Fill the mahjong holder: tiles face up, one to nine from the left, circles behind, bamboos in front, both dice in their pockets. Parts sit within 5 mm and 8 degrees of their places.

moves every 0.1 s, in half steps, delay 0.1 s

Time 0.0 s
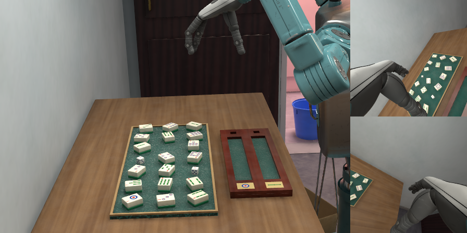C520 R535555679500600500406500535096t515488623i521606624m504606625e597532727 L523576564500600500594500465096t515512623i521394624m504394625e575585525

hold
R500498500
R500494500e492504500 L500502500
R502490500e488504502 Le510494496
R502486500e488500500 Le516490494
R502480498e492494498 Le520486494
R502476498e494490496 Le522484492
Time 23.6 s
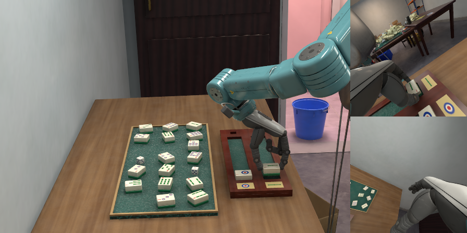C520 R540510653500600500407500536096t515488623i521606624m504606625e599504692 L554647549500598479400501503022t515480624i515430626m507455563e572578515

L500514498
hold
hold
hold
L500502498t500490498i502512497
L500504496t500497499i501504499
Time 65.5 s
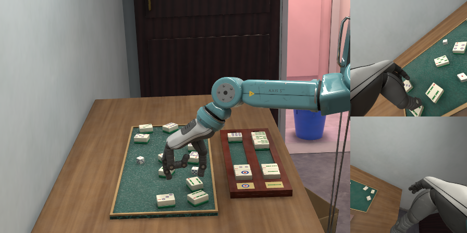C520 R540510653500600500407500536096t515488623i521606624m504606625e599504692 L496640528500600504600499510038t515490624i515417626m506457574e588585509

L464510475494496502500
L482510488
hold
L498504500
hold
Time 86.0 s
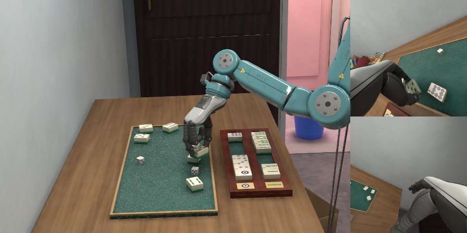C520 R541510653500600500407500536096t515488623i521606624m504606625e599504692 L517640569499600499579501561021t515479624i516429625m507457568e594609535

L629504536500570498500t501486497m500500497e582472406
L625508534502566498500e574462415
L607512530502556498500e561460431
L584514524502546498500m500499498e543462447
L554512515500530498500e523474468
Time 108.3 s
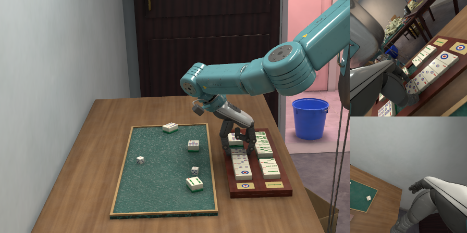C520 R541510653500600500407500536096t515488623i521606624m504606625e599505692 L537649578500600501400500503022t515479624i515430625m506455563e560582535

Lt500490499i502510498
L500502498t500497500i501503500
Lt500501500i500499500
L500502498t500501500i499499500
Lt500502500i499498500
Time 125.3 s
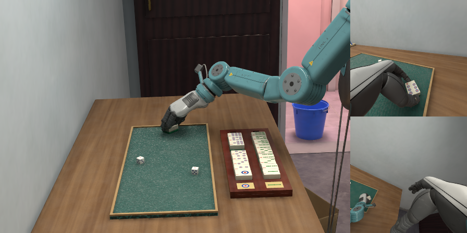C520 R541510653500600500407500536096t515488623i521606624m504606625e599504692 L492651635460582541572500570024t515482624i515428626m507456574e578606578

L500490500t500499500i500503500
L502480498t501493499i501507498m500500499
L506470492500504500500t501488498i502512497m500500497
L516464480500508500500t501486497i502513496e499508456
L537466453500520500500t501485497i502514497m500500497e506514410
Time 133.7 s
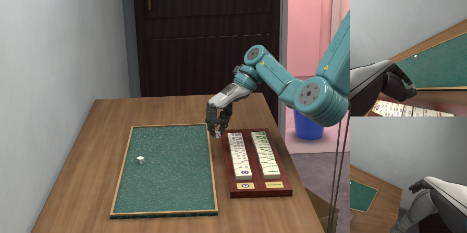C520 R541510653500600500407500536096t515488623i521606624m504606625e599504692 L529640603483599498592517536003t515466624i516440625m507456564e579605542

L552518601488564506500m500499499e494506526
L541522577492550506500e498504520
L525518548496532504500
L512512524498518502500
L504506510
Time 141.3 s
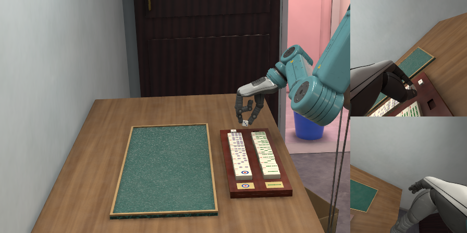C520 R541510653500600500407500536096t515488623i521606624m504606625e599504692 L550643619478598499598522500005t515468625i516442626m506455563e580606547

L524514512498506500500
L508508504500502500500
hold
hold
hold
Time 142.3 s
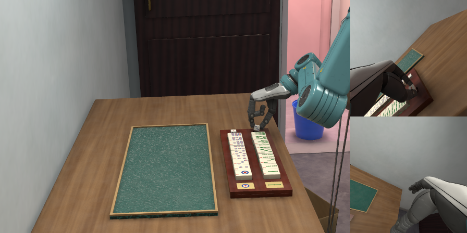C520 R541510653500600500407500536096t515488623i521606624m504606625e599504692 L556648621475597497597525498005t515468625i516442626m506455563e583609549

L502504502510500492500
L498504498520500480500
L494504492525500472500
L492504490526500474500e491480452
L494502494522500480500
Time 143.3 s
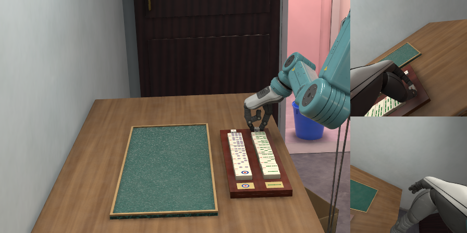C520 R541510653500600500407500536096t515488623i521606624m504606625e599505692 L555649621498598519600502501005t515468625i516442626m506455563e582605538

Lt502492498i501508498
L500502500502496502500t500497499i500503499
L500502498502494504500t500501500i500499500
L500502498502496504500t500501500
Lt500502500i500499500
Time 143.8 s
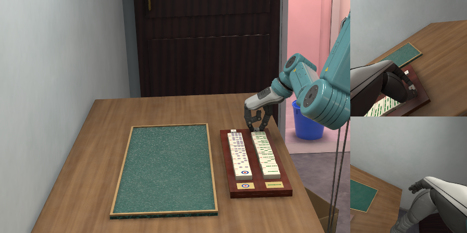C520 R541510653500600500407500536096t515488623i521606624m504606625e599505692 L555650621496598521600504504007t515469624i516440626m506455563e583605538

L500498500t500503500i500498500
L498490500t500507500i500493499m500500502
L488472498498504500500t500512500i500488499
L474454492494508498500t500514500i499484500m500501507
L444434485486516498500t500515500i499483500m500500506
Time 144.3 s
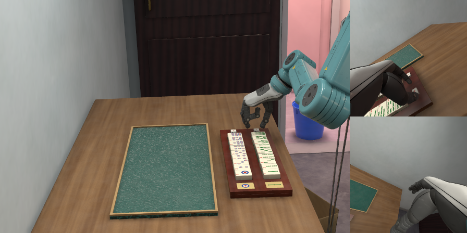C520 R541510653500600500407500536096t515488623i521606624m504606625e599505692 L552644620496598519600503501024t515481625i516428625m506456566e580603537

L418420480478522498500t500512500i500487500m500500506e430444495
L412412478476526496500t500507500i500492500m500500505e426434497
L422410479478524496500m500501504e436436499
L448412487486516498500
L474418492492508500500
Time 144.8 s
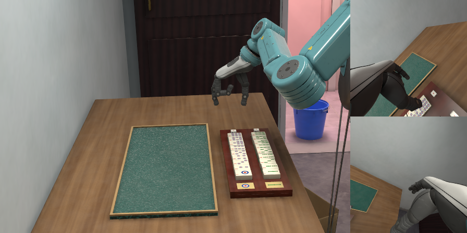C520 R540510653500600500407500536096t515488623i521606624m504606625e599504692 L533622614500600501598500481042t515492625i515415626m506457574e564588537

L490432498
L496448500
L500470500
hold
hold
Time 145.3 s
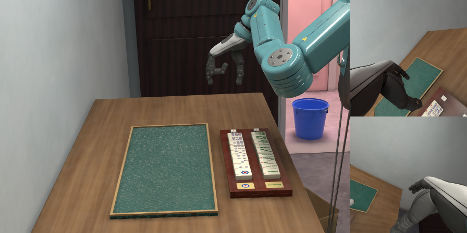C520 R541510653500600500407500536096t515488623i521606624m504606625e599505692 L532610614500600500598500480042t515492625i515415626m506457574e560585539

hold
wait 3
L500500502
hold
hold
hold
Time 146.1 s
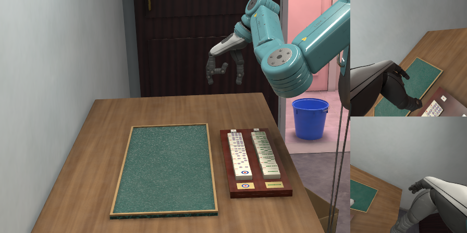C520 R541510653500600500407500536096t515488623i521606624m504606625e599504692 L532610614500600500598500480042t515492625i515415626m506457574e560585539

hold
hold
hold
hold
hold
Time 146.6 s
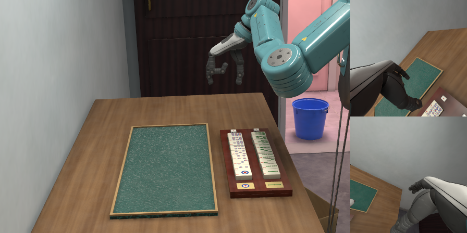C520 R541510653500600500407500536096t515488623i521606624m504606625e599504692 L532610614500600500598500480042t515492625i515415626m506457574e560585539

hold
hold
hold
hold
hold
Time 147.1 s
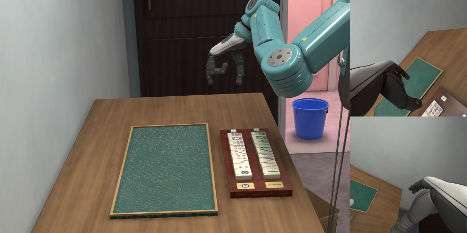C520 R541510653500600500407500536096t515488623i521606624m504606625e599504692 L532610614500600500598500480042t515492625i515415626m506457574e560585539

done
